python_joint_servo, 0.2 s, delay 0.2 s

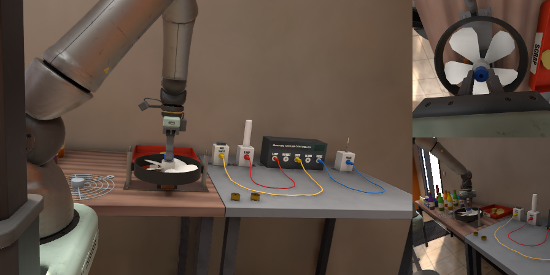R joints 81 33 57 116 -36 51 -91, 404 -256 906, 0 0 -100, 100 -4 0, 29. Torso joints 475. Base. Camera -460 -207 1130, 97 -18 -18, -17 -98 9
arm.servo_j([1.408, 0.578, 1.001, 2.021, -0.635, 0.891, -1.589])
arm.gripper.move(0.029)
torso.move(0.475)
base.move(0.000, 0.000, 0.000)

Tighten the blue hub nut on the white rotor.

arm.servo_j([1.248, 0.480, 0.778, 2.021, -0.457, 0.822, -0.858])
arm.gripper.move(0.000)
